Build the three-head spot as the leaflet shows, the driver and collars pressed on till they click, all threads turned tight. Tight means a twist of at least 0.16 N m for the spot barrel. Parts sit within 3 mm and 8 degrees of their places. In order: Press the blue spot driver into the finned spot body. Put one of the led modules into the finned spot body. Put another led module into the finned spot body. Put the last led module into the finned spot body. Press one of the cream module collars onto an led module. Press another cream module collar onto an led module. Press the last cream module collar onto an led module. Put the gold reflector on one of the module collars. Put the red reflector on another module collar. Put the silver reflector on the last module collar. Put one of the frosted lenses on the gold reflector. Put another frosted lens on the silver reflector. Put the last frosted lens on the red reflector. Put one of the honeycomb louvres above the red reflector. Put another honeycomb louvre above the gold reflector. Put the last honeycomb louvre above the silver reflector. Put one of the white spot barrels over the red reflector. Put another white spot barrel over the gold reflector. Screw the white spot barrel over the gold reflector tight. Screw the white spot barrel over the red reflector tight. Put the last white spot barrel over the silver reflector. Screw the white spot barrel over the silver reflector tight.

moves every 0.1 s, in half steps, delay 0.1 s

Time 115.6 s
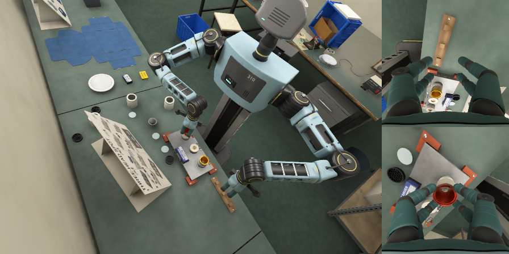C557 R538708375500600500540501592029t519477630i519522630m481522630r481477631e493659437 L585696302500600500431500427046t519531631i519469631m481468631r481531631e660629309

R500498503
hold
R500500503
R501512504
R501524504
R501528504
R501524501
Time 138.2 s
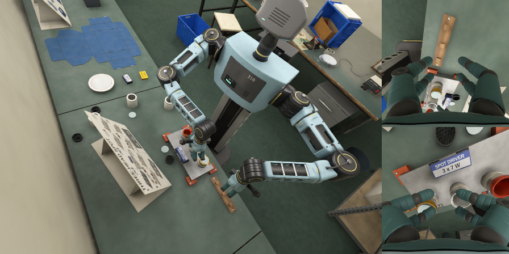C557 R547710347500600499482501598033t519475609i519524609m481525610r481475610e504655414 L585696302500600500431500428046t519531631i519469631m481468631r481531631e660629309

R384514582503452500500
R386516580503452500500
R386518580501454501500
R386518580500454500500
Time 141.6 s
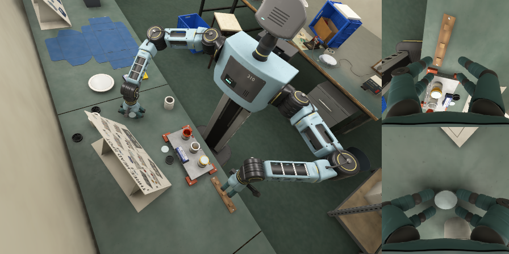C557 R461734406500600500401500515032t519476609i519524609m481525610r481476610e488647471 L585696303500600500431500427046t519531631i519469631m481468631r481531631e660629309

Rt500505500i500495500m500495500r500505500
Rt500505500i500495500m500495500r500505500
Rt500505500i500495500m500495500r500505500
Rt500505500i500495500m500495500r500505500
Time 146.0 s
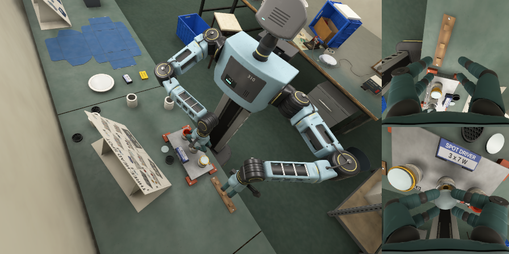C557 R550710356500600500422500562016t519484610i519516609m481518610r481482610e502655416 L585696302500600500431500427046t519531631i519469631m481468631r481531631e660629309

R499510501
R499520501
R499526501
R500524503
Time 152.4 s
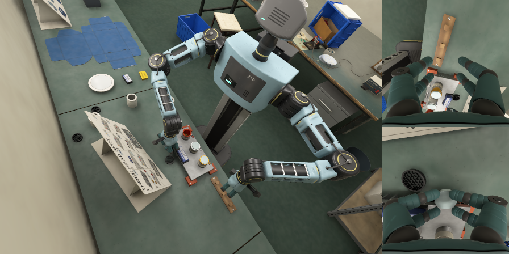C557 R514724359499600500441500581013t519484609i519513607m481519610r481483609e494656432 L585696302500600500431500428046t519531631i519469631m481468631r481531631e660629309

R559430546501548499500
R563438548501548499500
R569450548501548499500
R569468548501546499500
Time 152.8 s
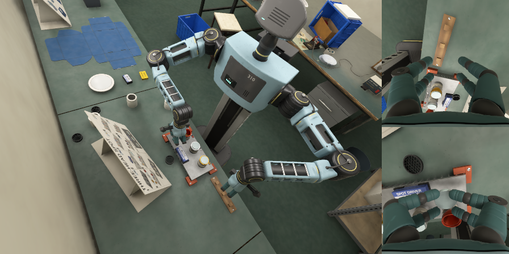C557 R523713366499600499464500593013t519484609i519513607m481519610r481483609e492654436 L585696302500600500431500427046t519531631i519469631m481468631r481531631e660629309

R566484545501544499500
R557498539501538499500
R548506532501530499500
R532508522501520499500
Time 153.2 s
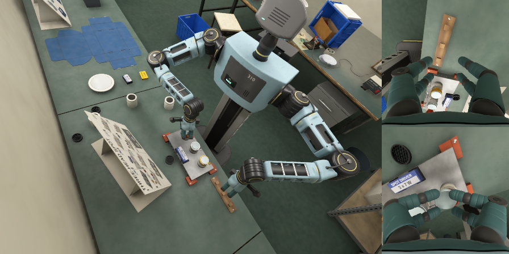C557 R535709374499600500492500600013t519484609i519513607m481519610r481483609e492656437 L585696302500600500431500428046t519531631i519469631m481468631r481531631e660629309

Rr500503499
R507502507t500501500i500501501m500495497r500502499
hold
hold
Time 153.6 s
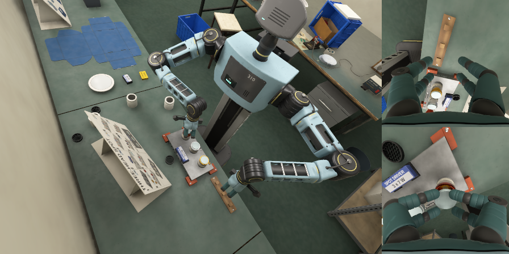C557 R538710375500600500498500600013t519484609i519513607m481519610r481483609e493658437 L585696302500600500431500428046t519531631i519469631m481468631r481531631e660629309

hold
R501512501
R501522501
R501528501
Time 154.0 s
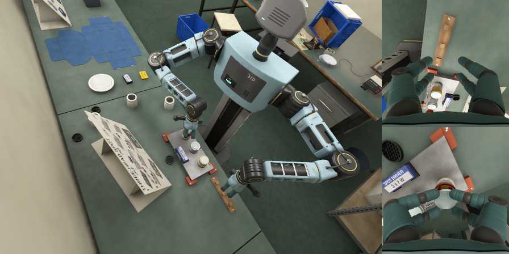C557 R538711375500600500498500600014t519484609i519514608m481518609r481483609e493658437 L585696302500600500431500428046t519531631i519469631m481468631r481531631e660629309

R501524501
hold
hold
hold
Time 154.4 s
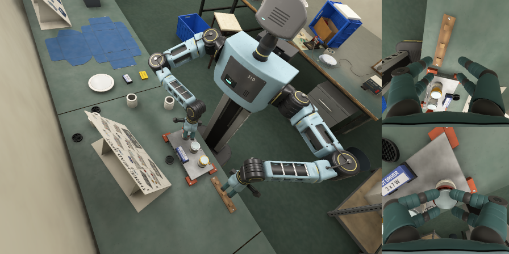C557 R539714375500600500498500600014t519484609i519514608m481518609r481483609e494660437 L585696302500600500431500427046t519531631i519469631m481468631r481531631e660629309

Rm500496498r500502499
Rt500501500m500499499r500501500
Rt500499500i500501500m500501500r500499500
Rt500496500i500504500m500503500r500496500
Rt500494500i500506500m500506500r500494500
Rt500492500i500511501r500493500
Ri500512502
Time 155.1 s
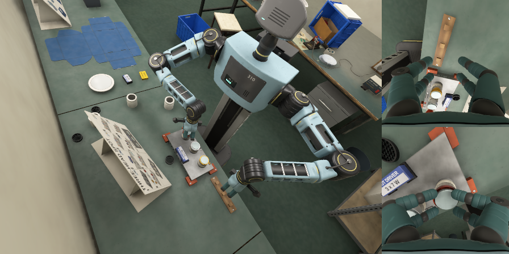C557 R538715375500600500498500600022t519479609i519517607m481522609r481479609e494660437 L585696302500600500431500428046t519531631i519469631m481468631r481531631e660629309

Rt500497500i500510502
Ri500503501
Ri500500501
R500496503
R500472503
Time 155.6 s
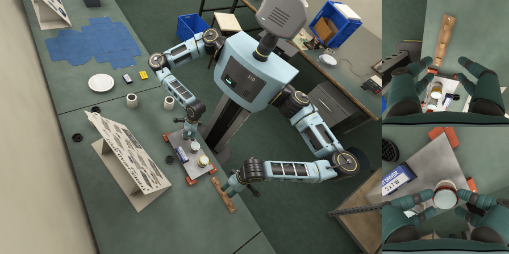C557 R539715375500600500498500600034t519475609i519525609m481525609r481475609e494660437 L585696302500600500431500428046t519531631i519469631m481468631r481531631e660629309

R500446503
R500432503
R501438501
R501458501
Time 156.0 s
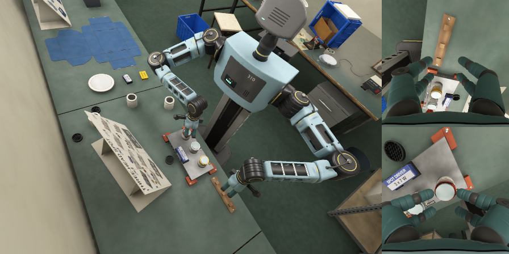C557 R538708375500600500498500600033t519475609i519525610m481525609r481475609e493657436 L585696302500600500431500427046t519531631i519469631m481468631r481531631e660629309

hold
hold
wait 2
Rt500498503i500502503m500502503r500498503
R500500503t500490512i500510512m500511512r500489512
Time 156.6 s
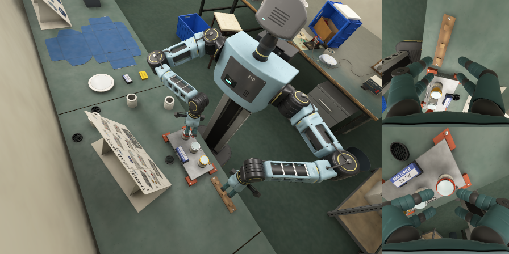C557 R539703375500600500498500600033t519475609i519525610m481525609r481475609e492656435 L585696302500600500431500428046t519531631i519469631m481468631r481531631e660629309

Rt500476520i500526520m500526521r500474521
Rt500468519i500535519m500535519r500465519
Rt500470510i500531511m500530511r500470511
Ri500520503m500520503r500480503
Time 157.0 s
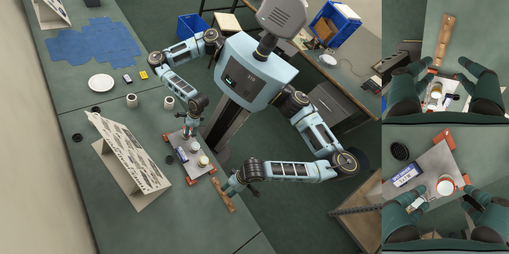C557 R539703375500600500498500600077t519453629i519546628m481546628r481454628e492656435 L585696302500600500431500428046t519531631i519469631m481468631r481531631e660629309

Rt500492499
hold
Rt500499500
R493498493500496500500t500512500i500488500m500488500r500512500
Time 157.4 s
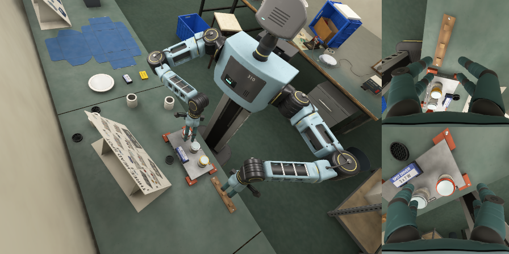C557 R539703375500600500498500600112t519435631i519566631m481566631r481434631e492656435 L585696302500600500431500427046t519531631i519469631m481468631r481531631e660629309

R479498476500486500500m500488500
R463502453500474500500t500511500i500489500m500489500r500511500
R447506431500464500500t500511499i500490499m500490499r500510499
R439516414499462501500t500511500i500489500m500490500r500511500
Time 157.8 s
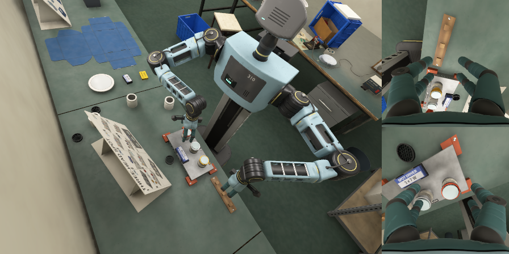C557 R535703370500600501489499599091t519447631i519554631m481554632r481446631e492655434 L585696302500600500431500427046t519531631i519469631m481468631r481531631e660629309

R435528404499466501500t500511500i500489500m500489500r500511500
R439540400497470500500t500512500i500488500m500489500r500512500
R444548402497470500500t500512500i500489500m500489500r500511500
R456552414497468500500t500505500i500489500m500489500r500511500
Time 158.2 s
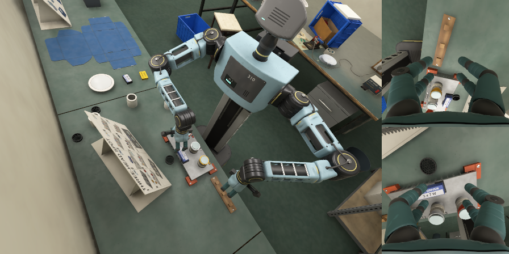C557 R524708354500600501470499595064t519461631i519541631m481542631r481458631e495653426 L585696302500600500431500428046t519531631i519469631m481468631r481531631e660629309

R469552433496464501500t500505500i500495500m500495500r500505500
R482550453496468501500i500495500m500495500r500505500
R491546473496476501500m500498499
R496538487497486503500t500505499i500491499m500492499r500509499
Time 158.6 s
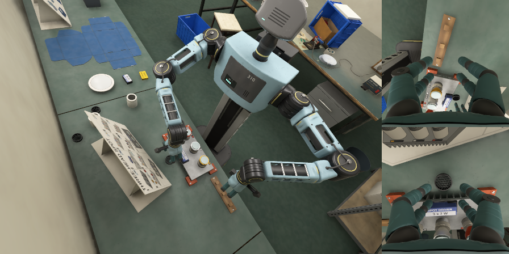C557 R519717343500600501452499588050t519468631i519534631m481535631r481466631e501653417 L585696302500600500431500427046t519531631i519469631m481468631r481531631e660629309

Rt500502499i500497499m500497499r500503499
Rt500499500i500500499m500499500r500501500
Rt500498500i500503500r500498500
R500500503
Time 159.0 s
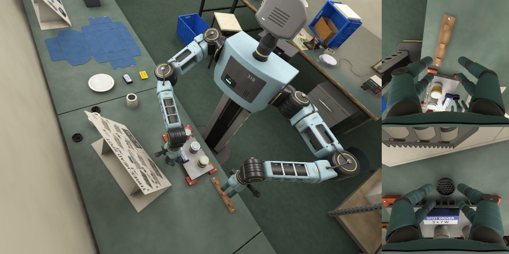C557 R519721341499600500448500586045t519469631i519530631m481531631r481470631e503655416 L585696302500600500431500428046t519531631i519469631m481468631r481531631e660629309

hold
R500504503
R501520504
R501540504500500497500
R500550506
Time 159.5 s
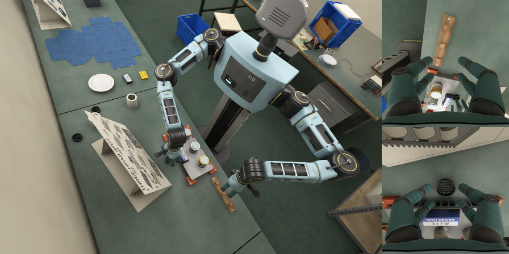C557 R519722342499600500449500586047t519468631i519532631m481531631r481469631e503655416 L585696302500600500431500427046t519531631i519469631m481468631r481531631e660629309

R499548504
R500532503
hold
hold
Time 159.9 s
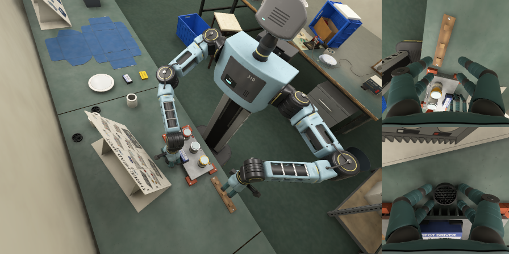C557 R519730342501600500449500586047t519468631i519532631m481531631r481469631e505658416 L585696302500600500431500428046t519531631i519469631m481468631r481531631e660629309

hold
Rt500505500i500494500m500494500r500506500
Rt500511500i500488500m500488500r500512500
Rt500511500m500488500r500512500
R500500503t500501500i500498500m500498500r500502500
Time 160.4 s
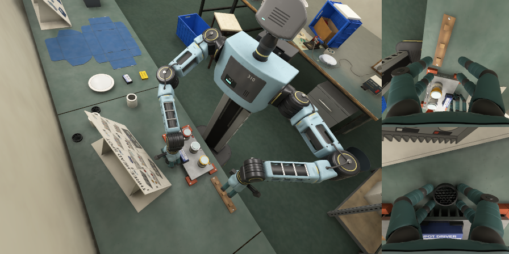C557 R519730342500600500449500586039t519473631i519528631m481527631r481473631e505658416 L585696302500600500431500427046t519531631i519469631m481468631r481531631e660629309

Rt500502499i500494498m500494498r500506498
Rt500507498i500488496m500487496r500512496
R500496503t500510497i500484495m500484495r500516495
R497470506i500486496
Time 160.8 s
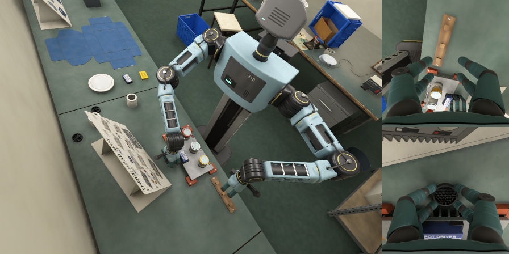C557 R519730342500600500449500586031t519476630i519524630m481523631r481477631e505658416 L585696302500600500431500427046t519531631i519469631m481468631r481531631e660629309

R496442510499504501500
R493412527499516501500
R494398548500526500500
R516402571501528499500
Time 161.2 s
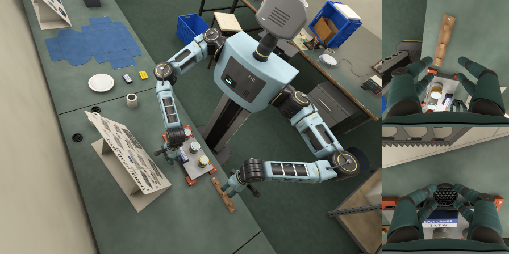C557 R518723343500600499451500587029t519477630i519523630m481522631r481478631e502656418 L585696302500600500431500428046t519531631i519469631m481468631r481531631e660629309

R542418590501528499500
R566434600501524499500
R573448604503524500500
R575466603503522500500
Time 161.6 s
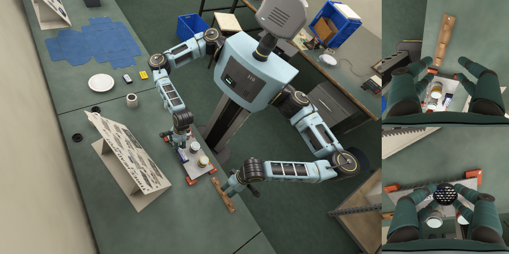C557 R525707358500600499467501594029t519477630i519523630m481522631r481478631e494652427 L585696302500600500431500428046t519531631i519469631m481468631r481531631e660629309

R572484597503522500500
R558498580501518499500
R544506560503514497500
R526508536
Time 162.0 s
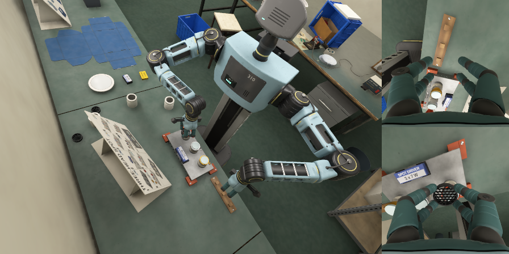C557 R536704372499600499478501598029t519477630i519523630m481522631r481478631e492653434 L585696302500600500431500428046t519531631i519469631m481468631r481531631e660629309

hold
R504502507
hold
hold
R500512503
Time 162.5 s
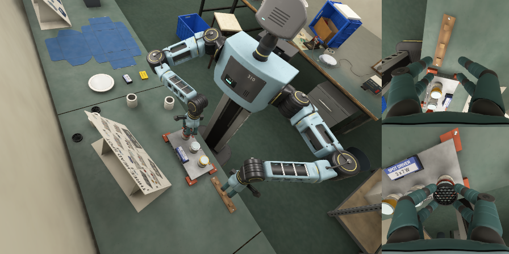C557 R538705375500600500480500598029t519477630i519523630m481522631r481478631e492655436 L585696302500600500431500428046t519531631i519469631m481468631r481531631e660629309

R501524501
R503528503499500501500
R500524503
R500514503
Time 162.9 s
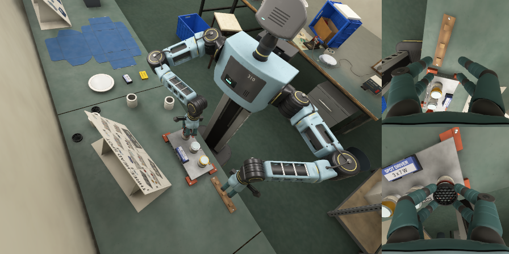C557 R539707375501600500480500598029t519477630i519523630m481522631r481478631e492656436 L585696302500600500431500428046t519531631i519469631m481468631r481531631e660629309

R500508503
hold
hold
Rt500506499i500490498m500489497r500511497
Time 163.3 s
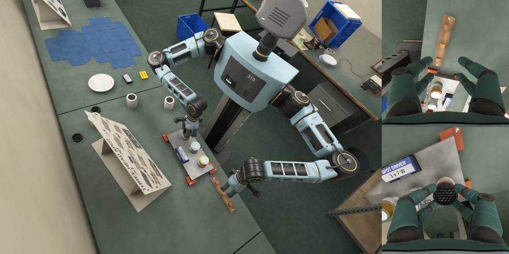C557 R539710375500600500480500598029t519477630i519523630m481522631r481478631e492656436 L585696302500600500431500427046t519531631i519469631m481468631r481531631e660629309

Rt500502499i500497499m500496499r500504499
Rt500499500i500501500m500501500r500499500
Rt500497500i500503500m500503500r500497500
Rt500495500i500505500m500505500r500495500
Rt500492500i500507500m500508500r500492500
